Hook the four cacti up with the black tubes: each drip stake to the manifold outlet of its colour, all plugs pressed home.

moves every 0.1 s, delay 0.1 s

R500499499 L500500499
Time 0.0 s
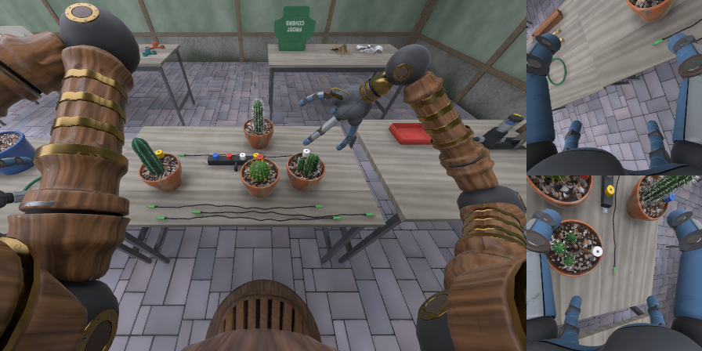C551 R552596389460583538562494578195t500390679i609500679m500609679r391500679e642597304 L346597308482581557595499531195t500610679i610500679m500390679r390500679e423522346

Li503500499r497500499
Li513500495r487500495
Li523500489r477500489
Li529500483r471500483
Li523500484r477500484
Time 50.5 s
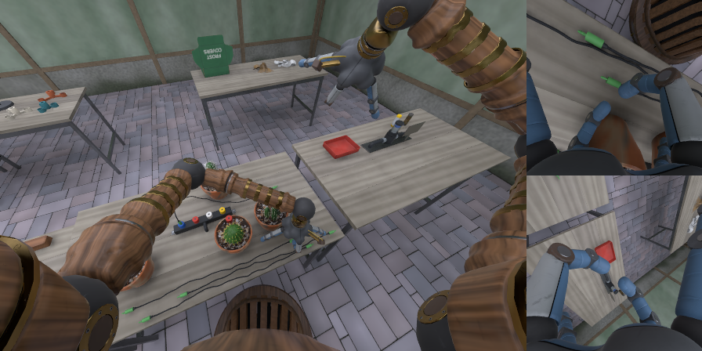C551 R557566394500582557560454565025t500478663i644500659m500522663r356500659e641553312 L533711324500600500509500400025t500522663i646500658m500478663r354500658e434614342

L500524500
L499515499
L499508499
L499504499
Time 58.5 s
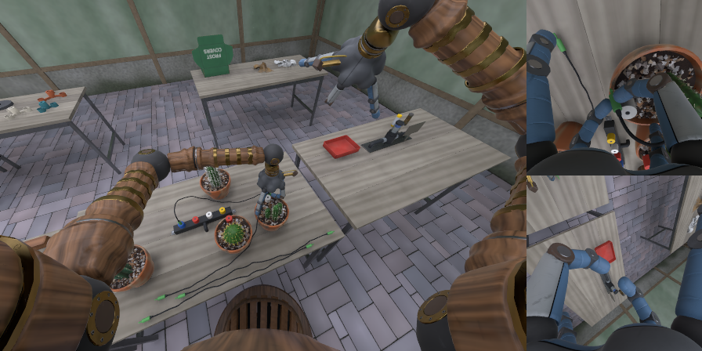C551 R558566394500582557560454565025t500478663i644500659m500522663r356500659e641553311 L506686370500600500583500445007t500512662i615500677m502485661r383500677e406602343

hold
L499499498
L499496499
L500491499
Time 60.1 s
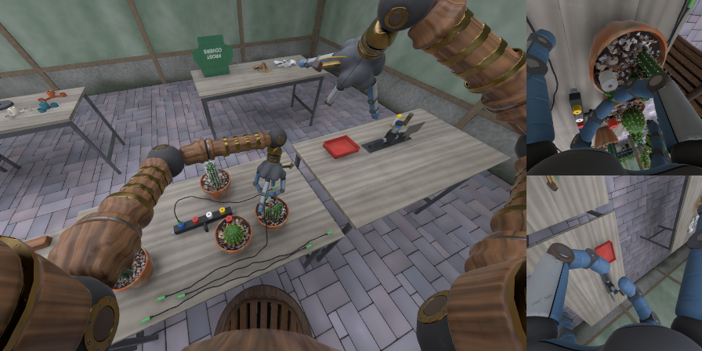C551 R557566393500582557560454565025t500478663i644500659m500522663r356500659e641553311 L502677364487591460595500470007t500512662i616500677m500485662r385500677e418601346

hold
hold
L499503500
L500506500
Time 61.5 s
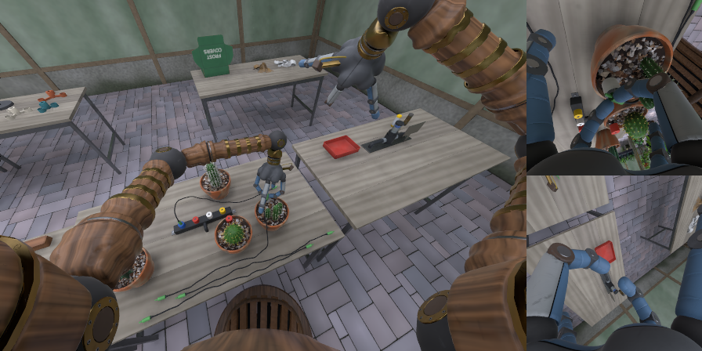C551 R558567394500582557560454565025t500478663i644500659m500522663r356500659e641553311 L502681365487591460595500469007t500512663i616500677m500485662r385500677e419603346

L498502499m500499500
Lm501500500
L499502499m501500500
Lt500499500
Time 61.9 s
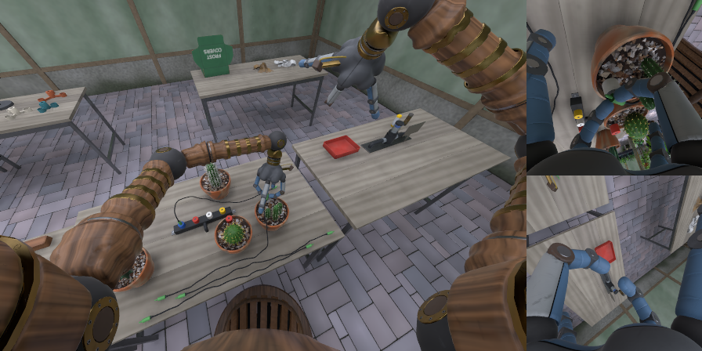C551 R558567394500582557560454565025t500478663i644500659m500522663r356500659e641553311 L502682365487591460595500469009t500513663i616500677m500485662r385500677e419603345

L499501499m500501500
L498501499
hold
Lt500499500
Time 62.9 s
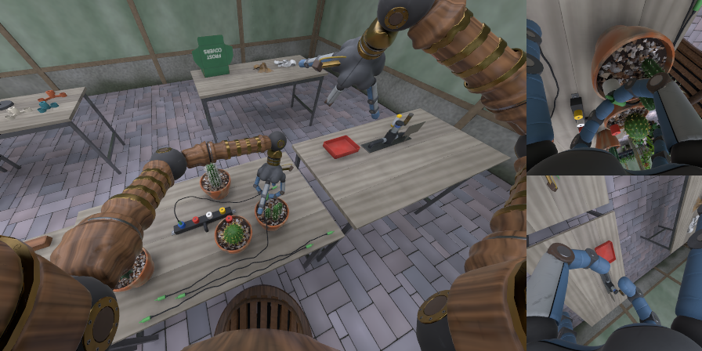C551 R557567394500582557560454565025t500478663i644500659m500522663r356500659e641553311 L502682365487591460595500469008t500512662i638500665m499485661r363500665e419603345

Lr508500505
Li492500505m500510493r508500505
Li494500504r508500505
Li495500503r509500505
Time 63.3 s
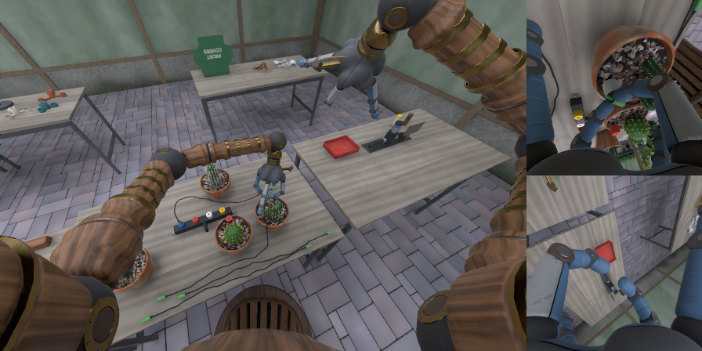C551 R558566394500582557560454565025t500478663i644500659m500522663r356500659e641553311 L502682365487591460595500469007t500512662i627500672m499485661r373500672e419603345

Li495500502r506500503
hold
Li497500501r503500501
L499500499503501499500i495500502r504500501
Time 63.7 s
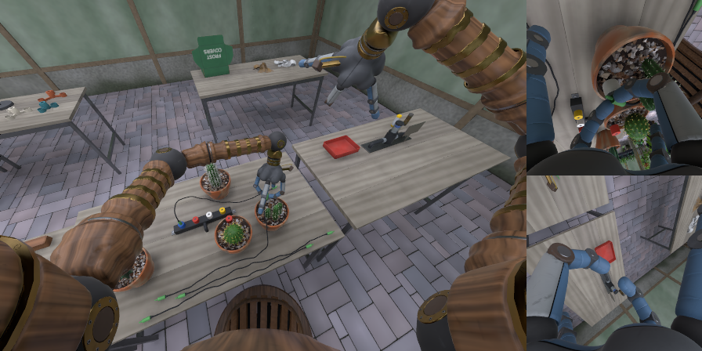C551 R557566394500582557560454565025t500478663i644500659m500522663r356500659e641553311 L502682365487591460595500469007t500512662i621500674m499485661r381500676e419603345

L499500498508503498500i494500503
L498500498512505496500
L498501498514508494500e482496498
L498501498515509493500
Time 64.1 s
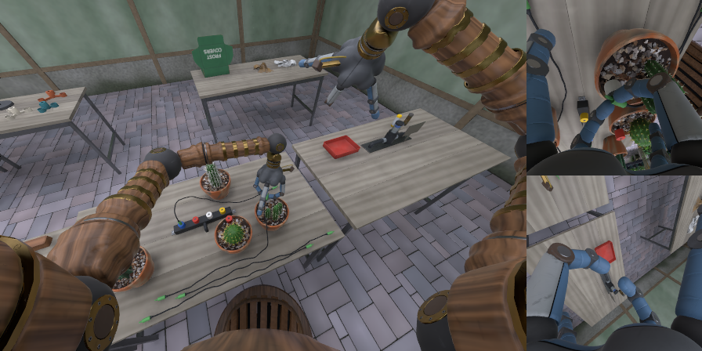C551 R557566394500582557560454565025t500478663i644500659m500522663r356500659e641553311 L502682365490597476593500462007t500512662i616500677m499485661r385500677e412602345

L499501498515509493500
L499501498513509494500
L499501499510508494500
L501499500507507495500
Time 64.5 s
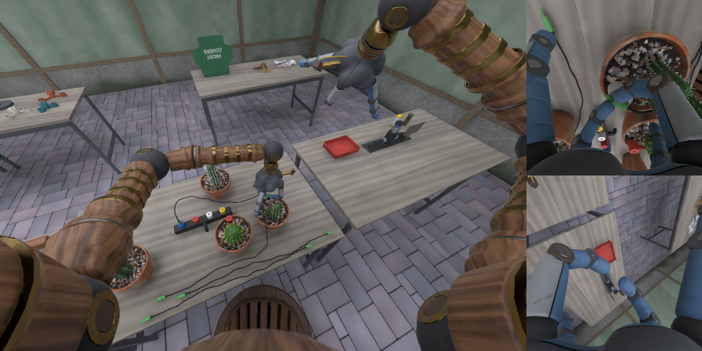C551 R558566394500582557560454565025t500478663i644500659m500522663r356500659e641553312 L503682366497600496587500451006t500511661i615500677m498485661r385500677e404602343

L503496503504506497500e498495501
L505494506502504499500
L506493509501503500500
L507494508
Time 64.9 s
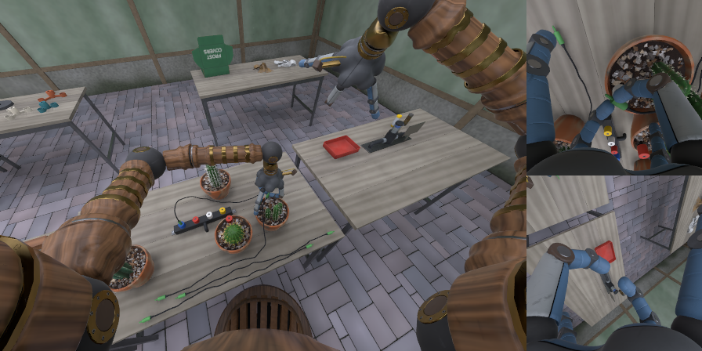C551 R558567394500582557560454565025t500478663i644500659m500522663r356500659e641553311 L505680369499600500583500445007t500512662i615500677m499485661r385500677e405600343

L505495506500501499500m502510494
L503497503
hold
hold
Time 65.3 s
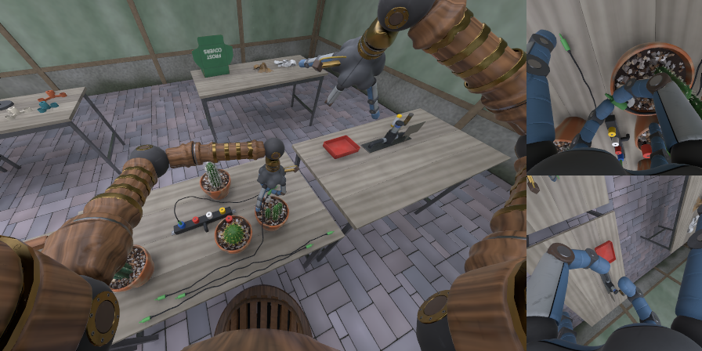C551 R558567394500582557560454565025t500478663i644500659m500522663r356500659e641553311 L507679371500600499583500444007t500512662i615500677m500485662r385500677e406599344

L499500499
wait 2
L499496499
L498494500
L494491504502500500500
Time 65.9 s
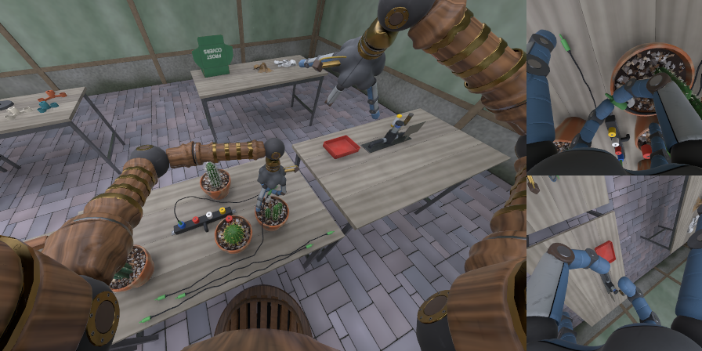C551 R558567394500582557560454565025t500478663i644500659m500522663r356500659e641553311 L507679371500600500583500444007t500512662i615500677m500485662r385500677e406599344

L489490511503500499500
L480497523506500497500e482495496
L473509533508500497500e478499493
L473524537508500497500e482510490
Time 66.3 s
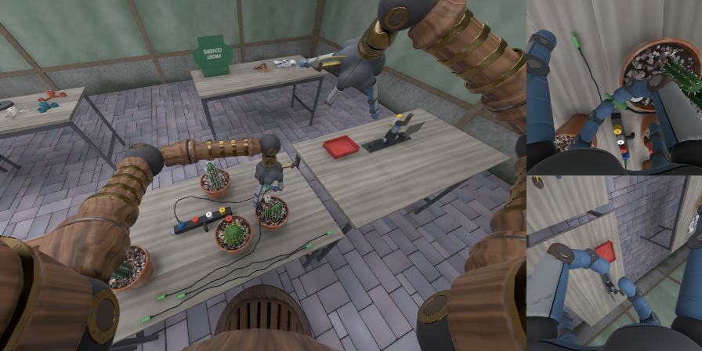C551 R558566394500582557560454565025t500478663i644500659m500522663r356500659e641553311 L501677379502600506583501444007t500512662i615500677m500485662r384500677e399597342

L477536538505500498500e492516491
L481544538500500500500e508516497
L484547536495500502500e522516502
L488548530493500503500e531517504
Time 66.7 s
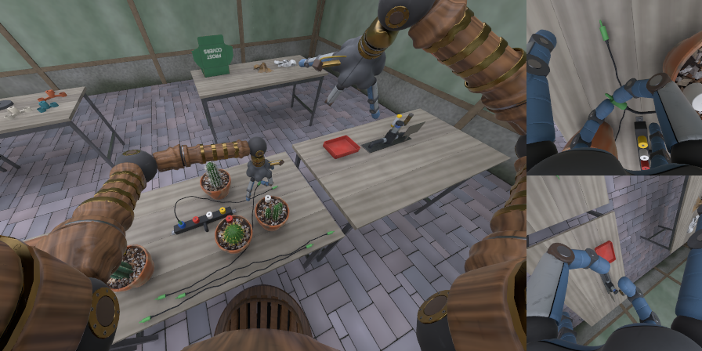C551 R558566394500582557560454565025t500478663i644500659m500522663r356500659e642553311 L492693396504600509583502444007t500512662i615500677m500485662r384500677e401603341

L491548521493500503500e535518504
L494542511496500502500e529518501
L497535503499500501500t500494496m500510493e521516498
L499522499
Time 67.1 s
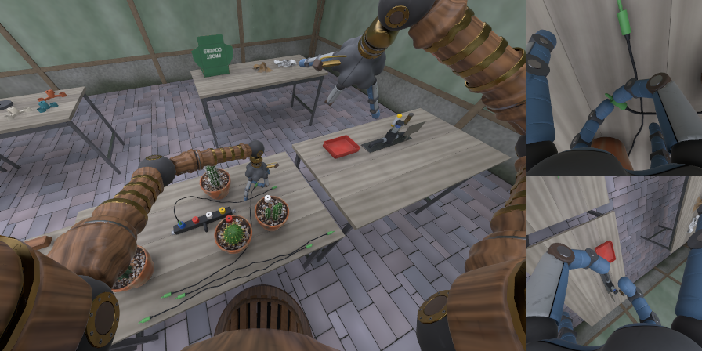C551 R558566393500582557560454565025t500478663i644500659m500522663r356500659e641553311 L488713404500600499583500444007t500512662i615500677m500485662r384500677e412610341

L500511498
L499504499
hold
hold
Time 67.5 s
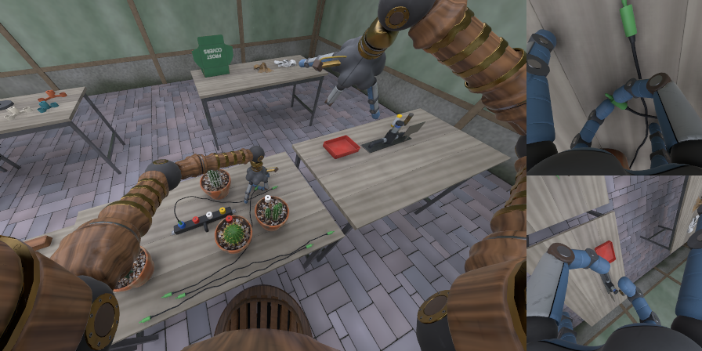C551 R558566394500582557560454565025t500478663i644500659m500522663r356500659e641553311 L488718404500600500583500444007t500512662i616500677m499485662r384500676e413612340

L499504499
L499508498
L499509498
L499509498
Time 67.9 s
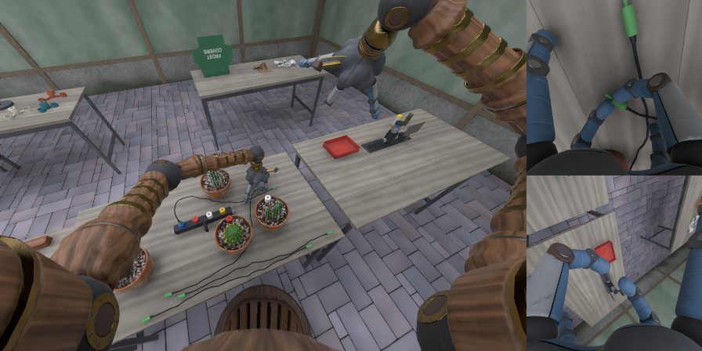C551 R558566394500582557560454565025t500478663i644500659m500522663r356500659e641553312 L488718405500600501583500444007t500512662i616500677m499485662r383500676e413612341

hold
hold
L499500500500500500500
hold
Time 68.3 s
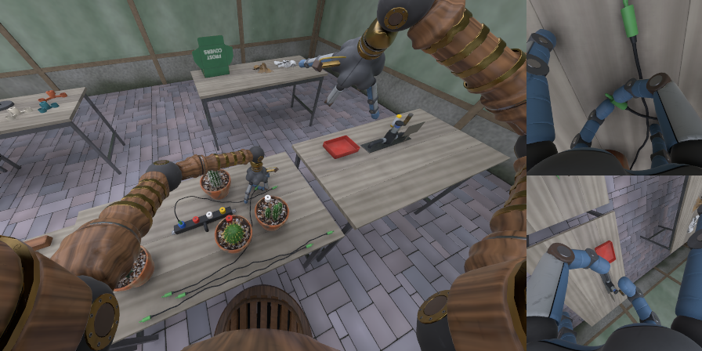C551 R558567394500582557560454565025t500478663i644500659m500522663r356500659e641554312 L488718405500600501583500444007t500512662i616500677m499485662r382500675e413612341

hold
hold
hold
hold
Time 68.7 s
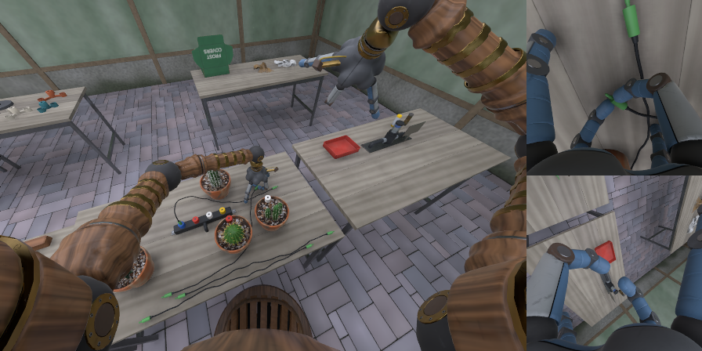C551 R558566394500582557560454565025t500478663i644500659m500522663r356500659e641553311 L488718405500600501583501444007t500512662i616500677m499485662r382501675e413612340

L499499499
hold
hold
hold
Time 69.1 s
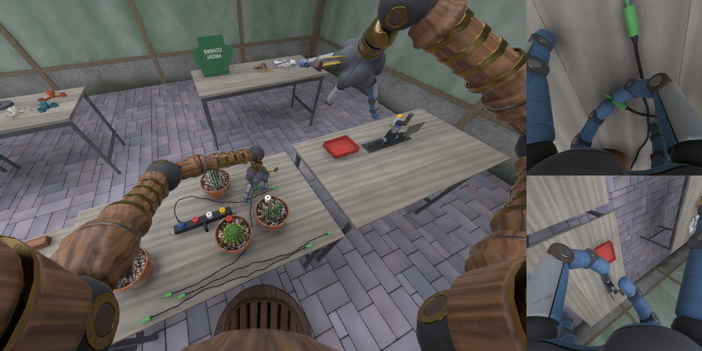C551 R558566394500582557560454565025t500478663i644500659m500522663r356500659e641553311 L488718405500600501583500444007t500512662i616500677m499485662r383500676e413612340

L499499499
hold
hold
hold
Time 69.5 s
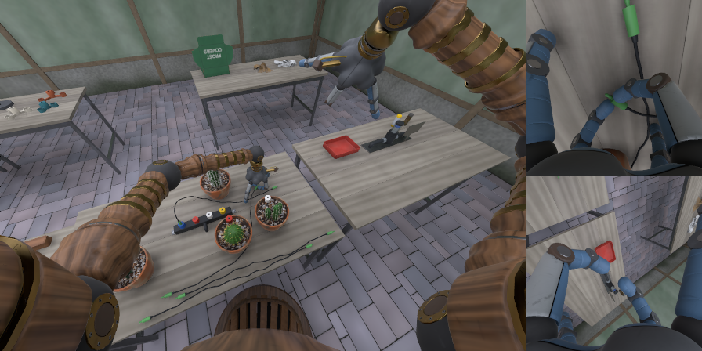C551 R558566394500582557560454565025t500478663i644500659m500522663r356500659e641553311 L488718405500600501583500444007t500512662i616500677m499485662r383500676e413612340

Li500500499r501500501
Lt500498497i506500497m501505496r496500498
Lt500506499i511500495m501497499r486500493
Lt500511501i523500487m501492501r482500490
Lt500511501i521500486m501491502r478500486
Li518500486m500493502r482500487
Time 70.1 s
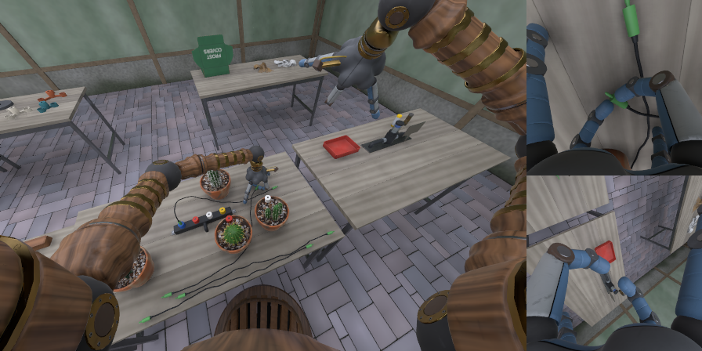C551 R558566394500582557560454565025t500478663i644500659m500522663r356500659e641553311 L488718405500600501583500444018t500520662i633500668m500481661r369500669e413612340

Lt500502501m500497501
hold
Lt500499500
Li503500497
Li503500497
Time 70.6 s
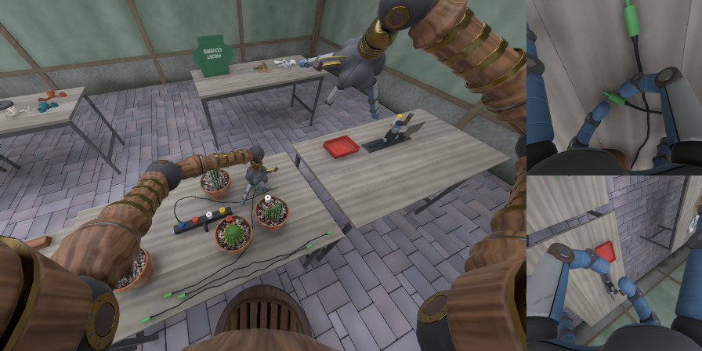C551 R558566393500582557560454565025t500478663i644500659m500522663r356500659e641553311 L488718405500600501583500444027t500523663i639500663m500477663r354500658e413612340

hold
Li503500497
L500500497i503500497
L500498496499500500500i503500497
L499485496i505500496
L497471496
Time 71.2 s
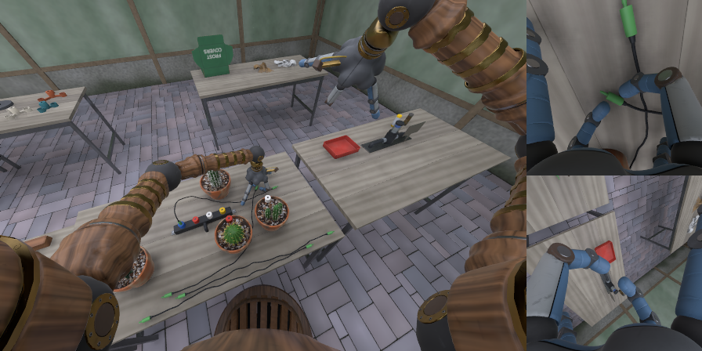C551 R558566393500582557560454565025t500478663i644500659m500522663r356500659e641553311 L488715404500600500583500444027t500523663i637500665m500477663r354500658e412611340

L496465495e489485504
L496468495i505500496e491484505
L497477496i504500496
L498486497
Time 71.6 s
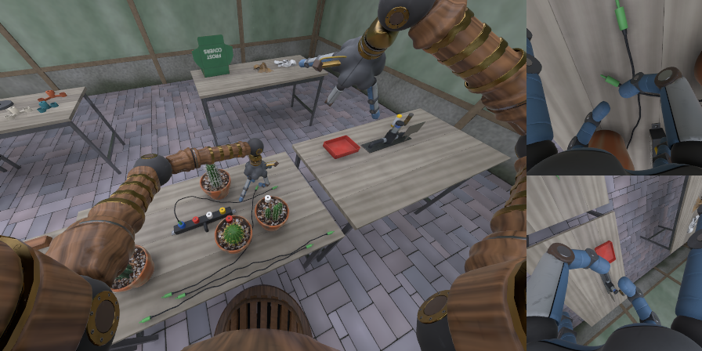C551 R558566394500582557560454565025t500478663i644500659m500522663r356500659e642553311 L487702402500600500583500444027t500523663i643500660m500477663r354500658e406605342

L499494498i504500496
L499498499i503500497
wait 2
Li503500497
hold
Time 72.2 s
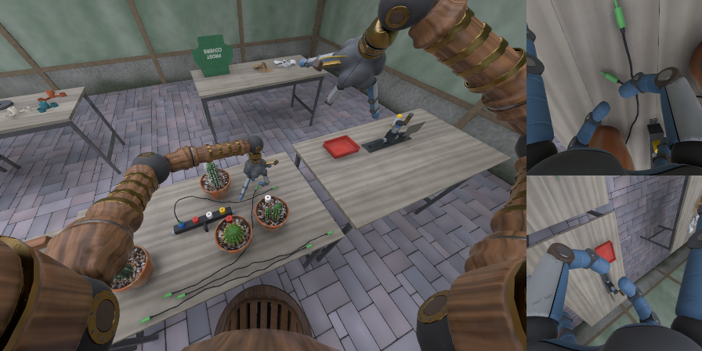C551 R558566393500582557560454565025t500478663i644500659m500522663r356500659e641553311 L487701402500600500583500444027t500523663i641500662m500477663r354500658e405605342

L498499499i503500497
Li503500497
Li503500497
Li503500497
Li503500497
Li508500493m500501500
L499500500500498500500t500499500i506500495
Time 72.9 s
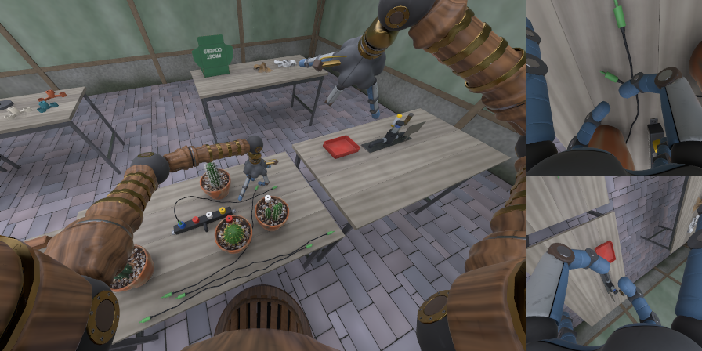C551 R558566394500582557560454565025t500478663i644500659m500522663r356500659e641553311 L487701402500600500583500444027t500523663i638500665m500477663r354500658e405605341

L499502501500494500500i504500496
L499511502500488500500i505500496
L499521503501483500500
L499530503501485500500i503500497e514516496
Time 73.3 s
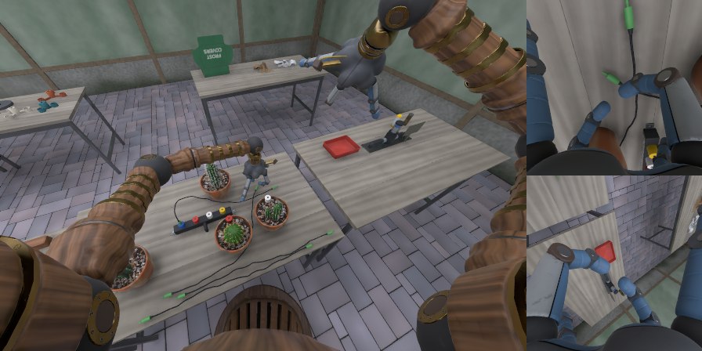C551 R558566394500582557560454565025t500478663i644500659m500522663r356500659e641553311 L487706403500600500591500459025t500522663i641500662m500478663r354500658e407609341

L499534502501492500500i505500496e516516497
L500531500500497500500i505500496e515515496
L499522499i503500497e511511497
L499512499i503500497
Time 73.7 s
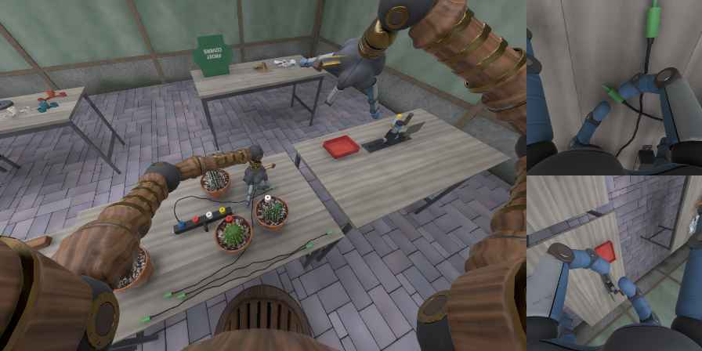C551 R558566393500582557560454565025t500478663i644500659m500522663r356500659e641553311 L487719404500600499594500466025t500522663i644500659m500478663r354500658e412614339

L499506499
Li502500498
L499500499
hold
hold
